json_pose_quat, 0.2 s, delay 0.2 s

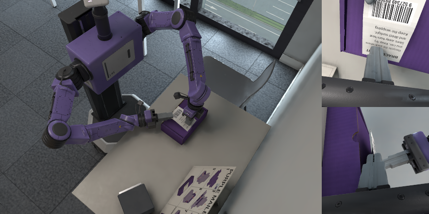R 479 -16 86, 60 80 0, 0 0 100, 0. L 568 12 98, 1 -18 -98, -5 98 -18, 0. Base. Camera 868 -527 1230, -34 39 -86, 74 67 1
{"right": {"position": [0.479, -0.016, 0.086], "rotation": [0.223, 0.225, 0.670, 0.672], "gripper": 0.000}, "left": {"position": [0.568, 0.012, 0.098], "rotation": [0.001, -0.027, 0.995, -0.092], "gripper": 0.000}, "base": [0.000, 0.000, 0.000]}

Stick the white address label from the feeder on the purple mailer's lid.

{"right": {"position": [0.480, -0.015, 0.082], "rotation": [0.222, 0.225, 0.670, 0.671]}, "left": {"position": [0.568, 0.011, 0.074], "rotation": [0.003, -0.027, 0.996, -0.090]}}
